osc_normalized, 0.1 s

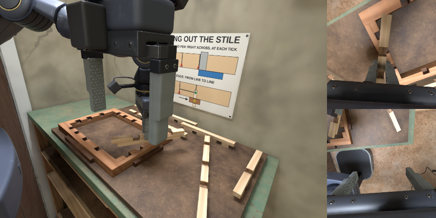R 262 -400 257, 0 0 -100, 0 -100 0, 110. L 446 -256 98, 0 0 -100, 50 87 -1, 17. Base. Camera 148 -560 341, 72 60 -36, 65 -76 5

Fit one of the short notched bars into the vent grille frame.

[0.000, 0.000, 0.000, 0.000, 0.000, 0.000, -1.00, 0.004, 0.045, 0.002, 0.000, 0.000, -0.118, 1.00, 0.000, 0.000, 0.000]
